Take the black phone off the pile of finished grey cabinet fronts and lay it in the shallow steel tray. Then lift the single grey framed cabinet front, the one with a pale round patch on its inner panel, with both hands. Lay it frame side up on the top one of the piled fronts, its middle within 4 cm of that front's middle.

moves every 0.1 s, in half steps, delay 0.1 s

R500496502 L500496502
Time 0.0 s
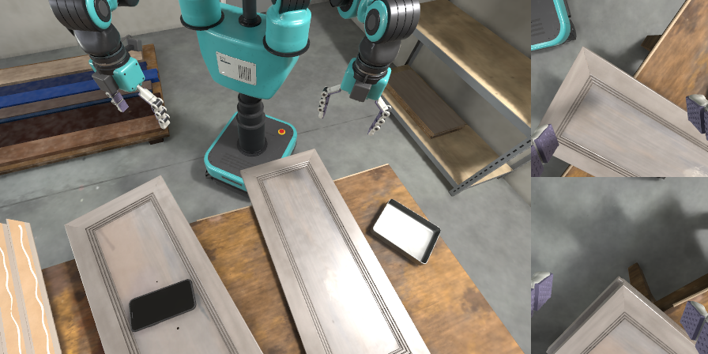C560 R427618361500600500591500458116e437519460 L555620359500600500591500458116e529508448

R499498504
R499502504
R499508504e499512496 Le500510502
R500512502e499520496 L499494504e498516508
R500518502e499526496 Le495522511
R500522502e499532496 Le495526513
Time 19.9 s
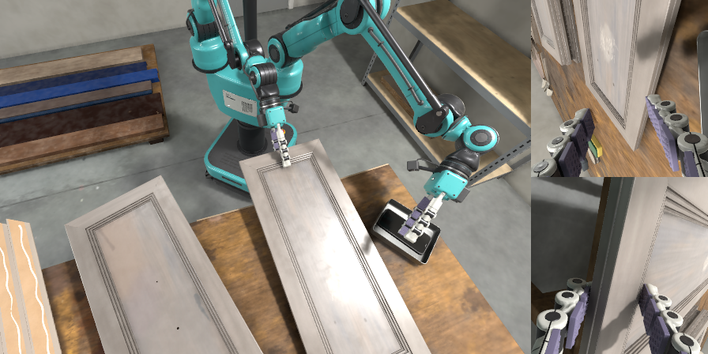C560 R518662361525570433524428434042e461560475 L591647297446551434529586543054e562580420

R506380485526500511500 L490522481488518549500
R506382483527500509500 L492528482488518549500
R507388481525500508500 L492528482490516547500
R507394479523500508500 L494528484491516545497
R507408481521500507500 L493524488491514537500
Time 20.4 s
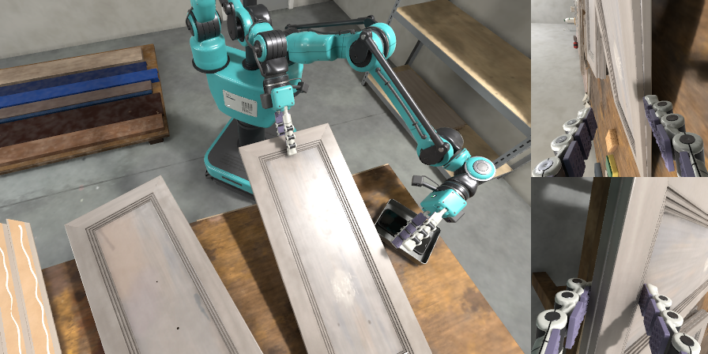C560 R519640357521580444528440425042e456557482 L590652292425525438503594534046e572600410

R504422484517500506500 L494518490492510531500
R502446490513500505500 L495510495495508521500
R501466496
hold
hold
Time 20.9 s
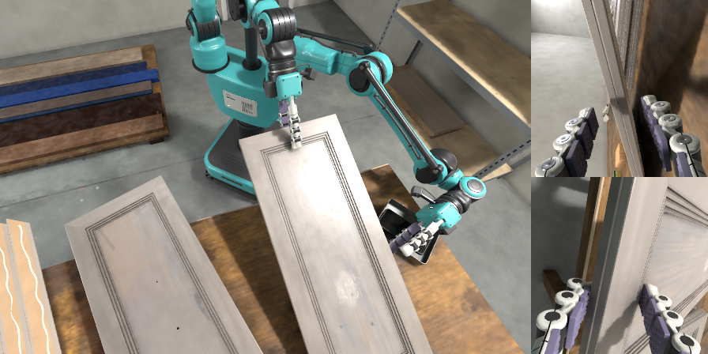C560 R521628354519584449529446421042e457558480 L589656290419509443489595531046e576616405

L499496504
hold
L500496502
L483498492
L463500476500500500497
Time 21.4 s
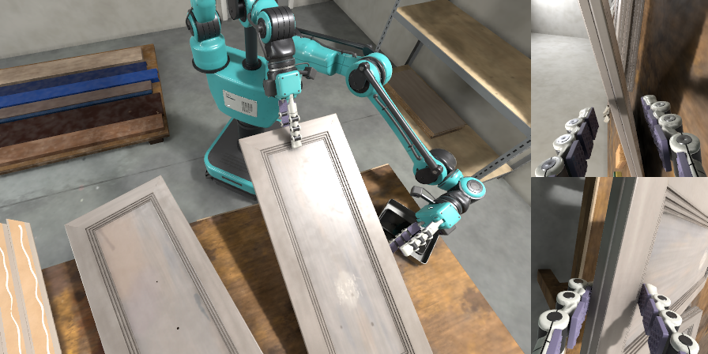C560 R521628354520582447529443423041e457557481 L589656290418509443489594531046e577617405

L438502460
L420504447
L415504444
L418504447
L433502456
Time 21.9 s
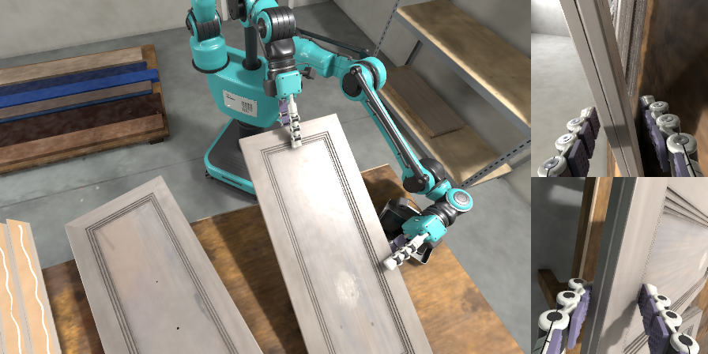C560 R521628354520582447529443423041e457557481 L576658281418509443489594531043e572618401

L447500466
L466498479
hold
L492496498
L496496501500498500460
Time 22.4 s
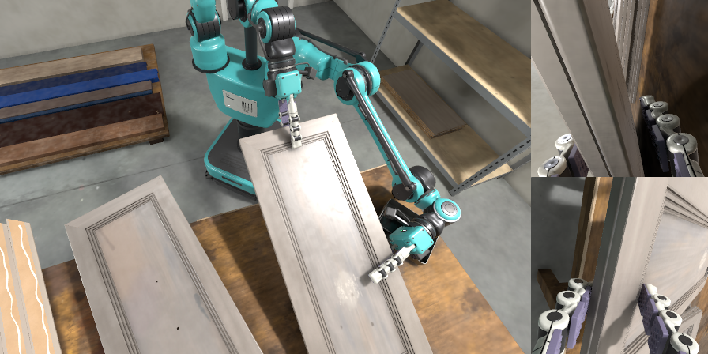C560 R521628354520582447529443423041e457557481 L568658276418509443489594531043e567619398

L498496501500498500460
L498496501500500500460
L499496504498500500460
hold
L499496504
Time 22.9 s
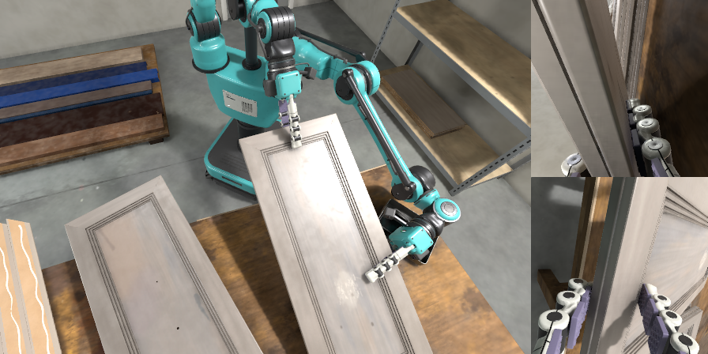C560 R520628354520582447529443423041e457557481 L568658275419510443490594531016e567618398

hold
R499494504
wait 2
R494490507510500502500 L497484505495498505500
R489486510508500502500 L492470506492498506500
R482480516504500501500 L487450509488496507500
R474476522500500500500 L481428510482496506500
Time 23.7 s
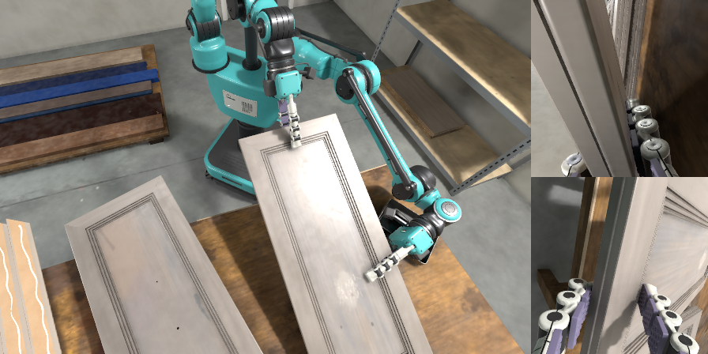C560 R520628354520582447529443423040e456557481 L568658275419511443491594532015e567617398

R461472525496498499500 L471408509476496504500
R444472519494498499500 L457398508476494504500
R416476506498496500500 L434410500478494505500
R390482493502494500500 L411426494482492506500
R372490483506494501500 L393450490486492507500
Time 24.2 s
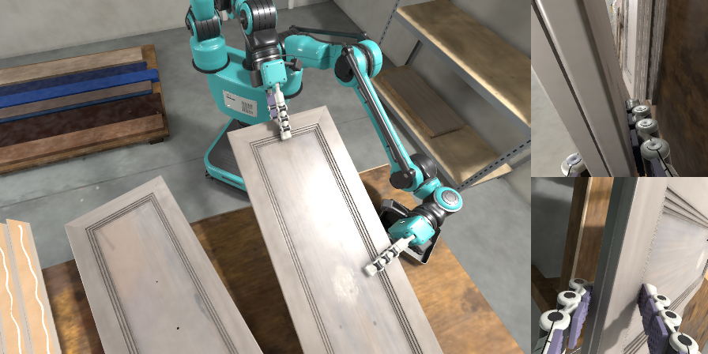C560 R512623356524575439528434430040e450554490 L562645276420508440493597522015e562603401

R364496476509494504500 L386468486489492510500
R363500472511496507500 L386480486490492514500
R363502470511496507500 L386486486491494512500
R363502470513496507500 L386486486491494512500
R362502468513498505500 L386486486493494511500
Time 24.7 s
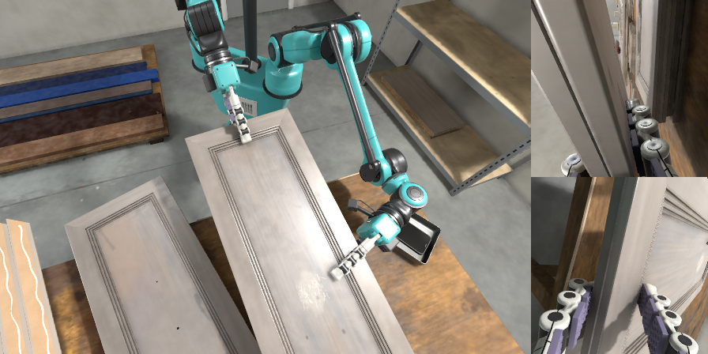C560 R486622351530573439532432434040e445553493 L540641273424505435492598517015e551592402

R362502468513498507500 L386488486493494511500
R362502468511498507500 L386488486493494511500
R362504466511498507500 L386488486493494511500
R362504466511498507500 L386488486493494511500
R362504466511498507500 L386488486493494511500
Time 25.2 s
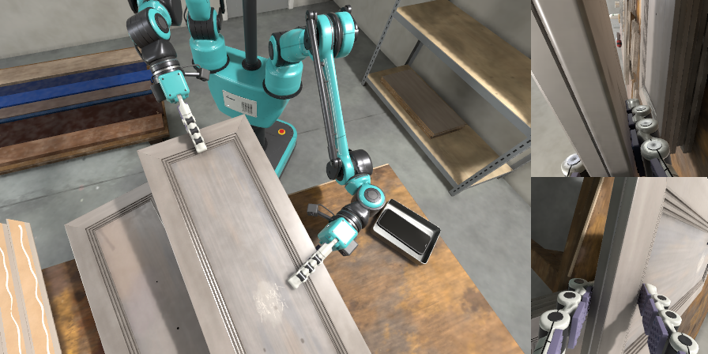C560 R459623344533573440536432436040e441554488 L518641269428505430491598516015e540587402

R363504464511498507500 L384488486493494511500
R363504464511498507500 L384488486492494508500
R361504463513498507500 L384488486494494509500
R363504464513498507500 L385488484494494509500
R363504462511498507500 L386488484491494510500
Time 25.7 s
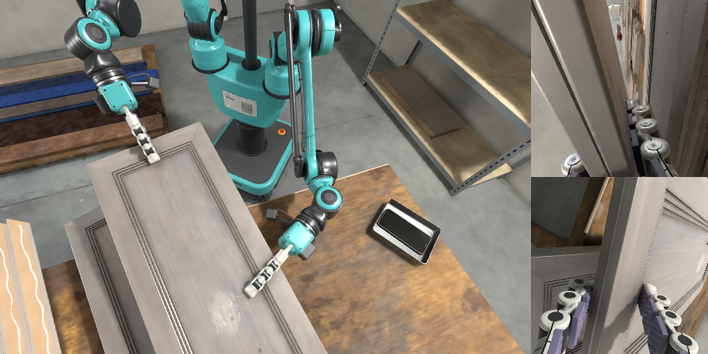C560 R430623336537573442539431439040e432559474 L493641264433505426490598515015e527585401

R369506463511498507500 L390490485491496510500
R377508465511498507500 L396494487491496510500
R392518471511500507500 L408502489492496508500
R407528475511500507500 L422512491
R430538483 L440524493494498509500
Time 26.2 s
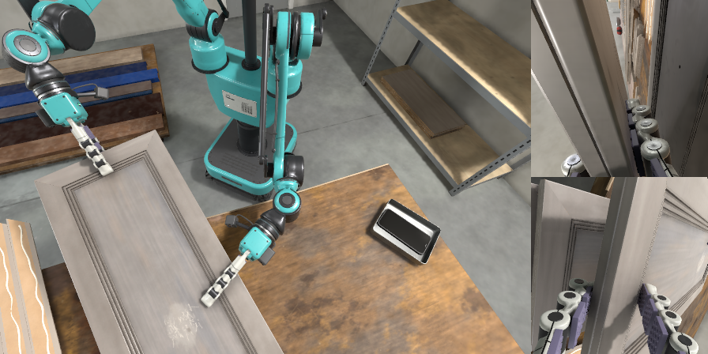C560 R407625329540572444542431441040e423566464 L474642261437504423489598514015e519587400

R451546488 L458532496
R470544495 L473532500494502507500
R482536498 L485524502495502505500
R490524500 L493512504
R494512500510504509500
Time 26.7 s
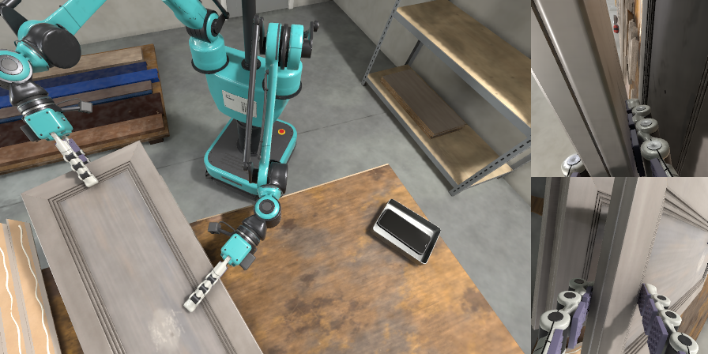C560 R397633326541572445543431442040e417571458 L465649259438505422490598515015e514591397

L497498505
hold
hold
hold
L499490504497500505500
hold
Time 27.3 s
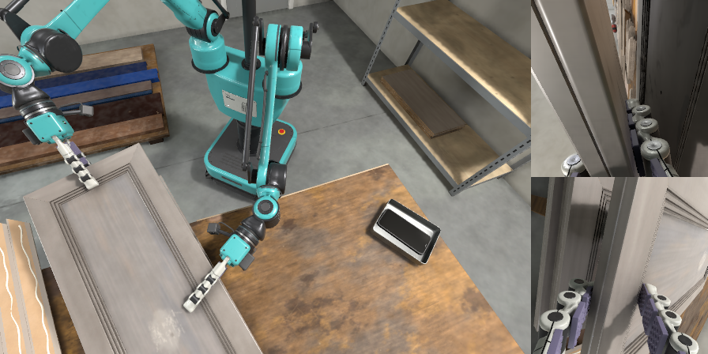C560 R397634326541572444542431442040e417572457 L465650259438506422491599514015e514592397

hold
L501490504
L501488504497500505500
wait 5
L499488504497500505500
hold
L499494504500500500515
hold
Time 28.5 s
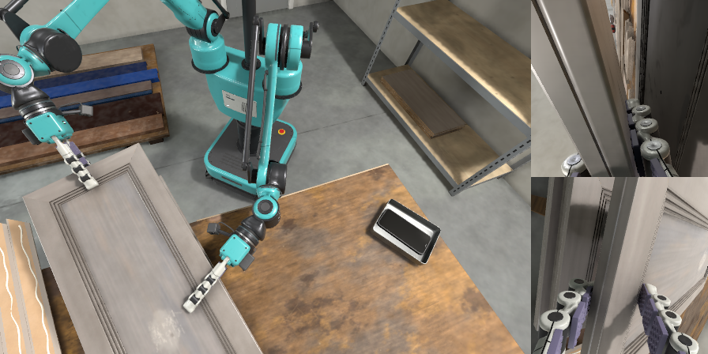C560 R397634325541572444542431442040e417572457 L465650259438507422492598515015e514592397

hold
hold
L503498505498500501500
R500492502 L515498522497502505500
R500488502 L532498545
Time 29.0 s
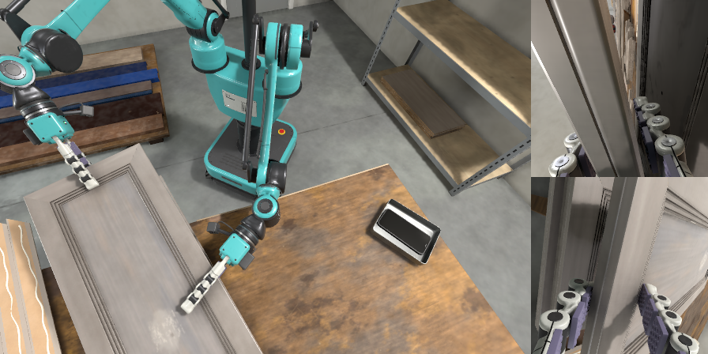C560 R397635326541572444542431441040e417572457 L465650259438506422491599515031e514592397

L554496571
L570490590500502502505
R499502506509502506500 L580482602500502500500
R498514508507502506500 L583474605500502498529
R498530510505502503500 L580456602
